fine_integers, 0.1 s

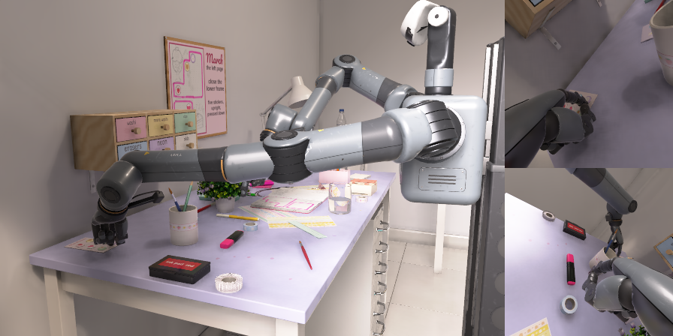R 505 37 111, 0 0 -100, 55 83 0, 0, tips 35 77 95, 30 110 121, 6 40 65, -13 38 59. L 772 341 8, 5 -2 -100, -81 58 -5, 0, tips 36 -77 94, 30 -114 119, 6 -40 65, -13 -37 59. Base. Camera 156 1147 376, 31 -94 -17, -95 -31 -2
50476,3719,11143,-9062,-30045,-37,0,3503,7708,9472,2952,10999,12079,560,3995,6471,-1304,3784,5931,77217,34099,770,-14164,27682,-638,0,3557,-7733,9428,2999,-11442,11877,560,-4019,6473,-1300,-3736,5926,0,0,0

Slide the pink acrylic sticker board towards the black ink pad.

50517,3769,11203,-9061,-30042,-30,0,3499,7715,9476,2994,10991,12084,560,3997,6461,-1283,3789,5921,74583,33893,206,-13013,28359,-424,0,3561,-7739,9425,2917,-10983,12031,560,-4021,6463,-1285,-3710,5905,6,1,-6
